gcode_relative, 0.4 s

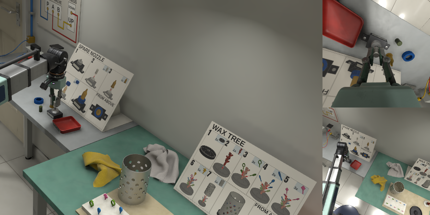R 649 232 72, 0 0 -100, -45 89 0, 14. Camera -167 -1031 922, 69 55 -47, 68 -71 17

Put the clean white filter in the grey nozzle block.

G91 G1 X-0.1 Y0.2 Z-13.0 A0.0 B0.0 C0.0 S7.2
